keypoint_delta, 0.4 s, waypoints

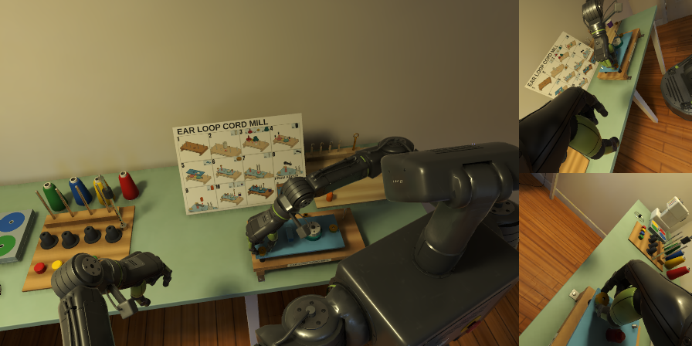R -20 912 596, 0 100 -1, -97 0 -24, 8, tips 14 30 124, 16 63 125, 6 44 67, -10 40 59, -21 39 54. L -254 775 404, 1 100 -1, -61 0 -79, 25, tips 15 -19 125, 15 -74 125, 7 -44 74, -10 -41 66, -21 -39 60. Base. Camera 1770, -2 71 70, 100 3 0

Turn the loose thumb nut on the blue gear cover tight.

R501500500489500484508500517t504517495i503483494m500500497r500501498l500501498 L500500500503499504498499497t500500500i500500500m500500500r500500499l499500500 B500500500
